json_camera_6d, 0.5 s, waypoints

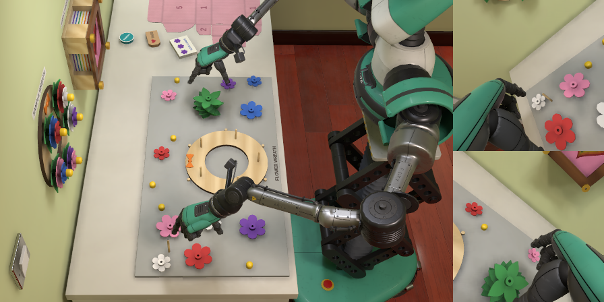R -57 -222 1918, -3 65 76, -100 1 -5, 72, tips 15 -12 123, 16 105 124, 6 44 74, -10 40 67, -21 39 59. L -77 207 1575, -2 64 77, 100 0 3, 72, tips 15 12 123, 15 -105 124, 6 -44 75, -10 -40 66, -21 -39 60. Base. Camera 1491, 2 -64 -77
{"right": {"position": [-0.057, -0.222, 1.918], "rotation": [0.040, 0.762, -0.647, -0.999, 0.011, -0.048], "gripper": 0.072, "thumb": [0.015, -0.012, 0.123], "index": [0.016, 0.105, 0.124], "middle": [0.006, 0.044, 0.074], "ring": [-0.010, 0.040, 0.067], "little": [-0.021, 0.039, 0.059]}, "left": {"position": [-0.077, 0.207, 1.575], "rotation": [-0.022, -0.766, 0.642, 1.000, -0.003, 0.031], "gripper": 0.072, "thumb": [0.015, 0.012, 0.123], "index": [0.015, -0.105, 0.124], "middle": [0.006, -0.044, 0.075], "ring": [-0.010, -0.040, 0.066], "little": [-0.021, -0.039, 0.060]}, "base": [0.000, 0.000, 0.000]}

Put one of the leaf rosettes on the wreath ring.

{"right": {"position": [-0.059, -0.228, 1.927], "rotation": [0.013, 0.766, -0.642, -0.999, -0.010, -0.032], "gripper": 0.072, "thumb": [0.015, -0.012, 0.123], "index": [0.016, 0.106, 0.124], "middle": [0.006, 0.044, 0.075], "ring": [-0.010, 0.041, 0.067], "little": [-0.021, 0.039, 0.059]}, "left": {"position": [-0.077, 0.207, 1.575], "rotation": [-0.022, -0.766, 0.643, 0.999, -0.003, 0.032], "gripper": 0.072, "thumb": [0.015, 0.012, 0.123], "index": [0.015, -0.106, 0.124], "middle": [0.006, -0.043, 0.075], "ring": [-0.010, -0.040, 0.066], "little": [-0.021, -0.038, 0.060]}, "base": [0.000, 0.000, 0.000]}
